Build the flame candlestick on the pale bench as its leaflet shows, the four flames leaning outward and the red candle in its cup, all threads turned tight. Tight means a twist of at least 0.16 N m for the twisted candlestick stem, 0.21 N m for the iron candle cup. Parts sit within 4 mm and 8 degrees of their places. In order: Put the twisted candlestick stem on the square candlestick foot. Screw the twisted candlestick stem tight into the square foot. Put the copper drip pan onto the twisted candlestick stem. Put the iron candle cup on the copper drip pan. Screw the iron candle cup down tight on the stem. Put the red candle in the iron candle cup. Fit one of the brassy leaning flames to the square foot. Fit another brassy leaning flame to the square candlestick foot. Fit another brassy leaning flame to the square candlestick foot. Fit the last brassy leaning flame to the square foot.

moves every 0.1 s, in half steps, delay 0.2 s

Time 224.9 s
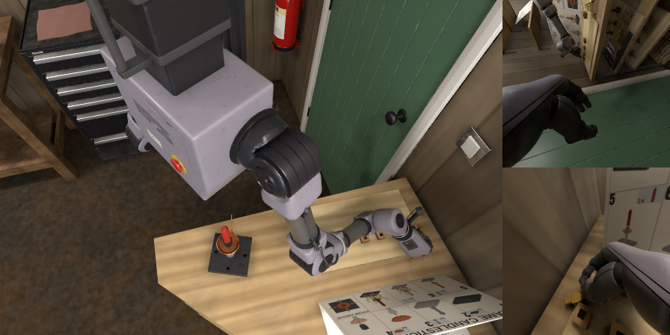C559 R646767340560567544540523411000t513544621i521550623m505544565r488542558l472539552e538704310 L517734463570553547444501583033t515477624i523430625m505430625r489460566l473462559e413705406

R494470496t501494502i500505502m500501499l500500499
R487466493m500500502r500499501l500499501
R489476492t501504498i500496498m500499504r500499503l500499503
Rt502514494i499486493m500499503
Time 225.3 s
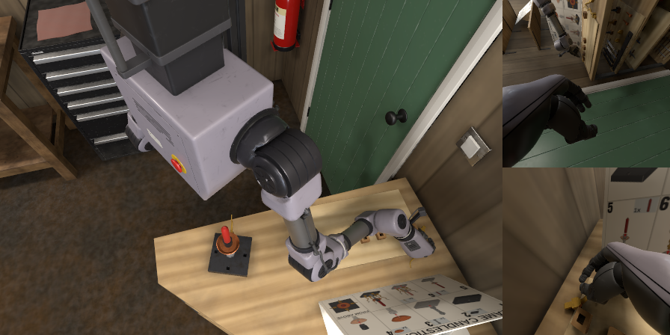C559 R645761339560567544540522411000t514539622i521555625m505545563r488543556l472540551e536704305 L517734463570553547444501583033t515477624i523430625m505430625r489460566l473462559e413705406

R501498502t503519493i499482491m500501500r500500501l500501500
Rt502514495i499487494m500501498r500501498l500501498
Rt502504499i500495499m500500497
R501502502t501495502i500504502m500500497r500501498l500501498
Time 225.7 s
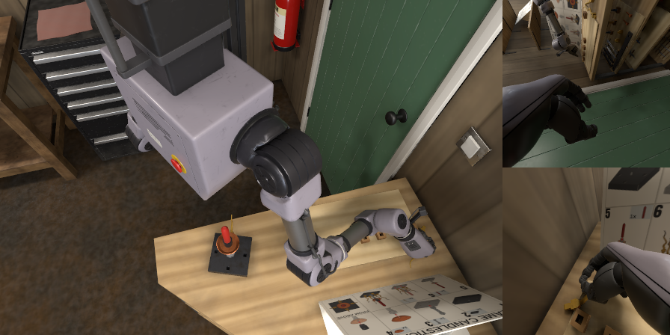C559 R644760339560567544540522411000t513545621i521551623m505545565r488542558l472540552e536704304 L517734463570553547444501583033t515477624i523430625m505430625r489460566l473462559e413705406

R504506516t501493502i500505502m500500499l500500499
R508510534t501495501m500500502r500499501l500499501
R511514544t501505498i499495497m500499504r500499503l500498503
R513516543t502515494i499485492
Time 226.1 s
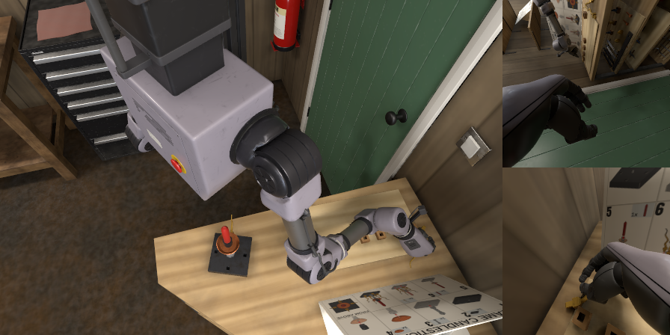C559 R645761342560567544540522411000t514539622i521556625m505545563r488543556l472540551e536704308 L517734463570553547444501583033t515477624i523430625m505430625r489460566l473462559e413705406

R507518528t503519492i499482490m500501500r500500501l500501500
R502520508t502513495i499487494m500501498r500501498l500501498
R499520498t502503499i500496499m500500497
R500516500t501494502i500505503m500500497r500501498l500501498
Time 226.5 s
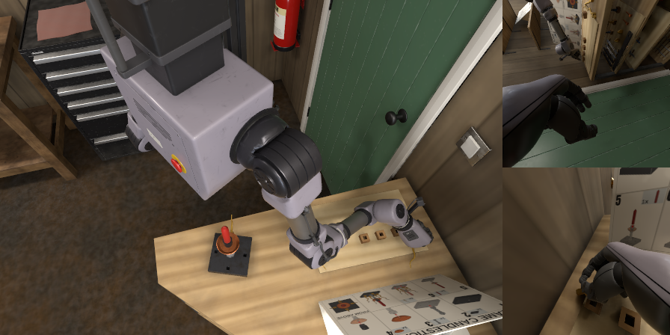C559 R647765348560567544540522411000t513545621i521550622m505545565r488542558l472540552e539705316 L517734463570553547444501583033t515477624i523430625m505430625r489460566l473462559e413705406

Rm500500499r500500499l500500499
Rt501498500i500501500m500500503r500499502l500499502
Rt501509496i499490495
Rt502518492i498481490m500500502r500499501
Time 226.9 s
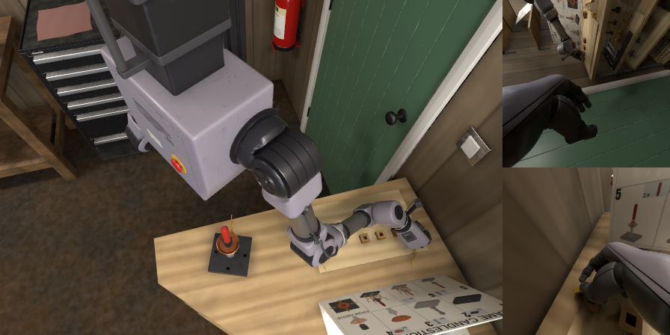C559 R647767348560567544540523411000t514541622i521554625m505544563r488543557l472540551e539705317 L517734463570553547444501583033t515477624i523430625m505430625r489460566l473462559e413705406

Rt502517493i499484492m500500499r500500499l500501499
R499502498t501508498i499493497m500500497r500501498l500501498
Rt501498501i500502501r500501498
R499504498t501494502i501505502m500501498
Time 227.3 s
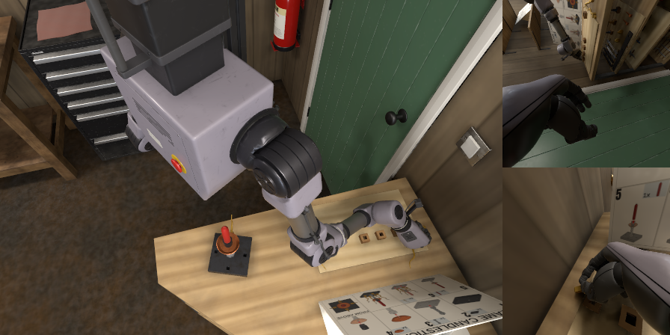C559 R647767348560567544540523411000t514544621i521551623m505544564r488542557l472540552e539705316 L517734463570553547444501583033t515477624i523430625m505430625r489460566l473462559e413705406

Rt500495501m500500501r500499501l500500501
R499500498t500503498i500496498m500499504r500499503l500499502
R500500496t501514494i499485493m500499503
R500502491t502518493i499482491m500500501r500501500l500500501
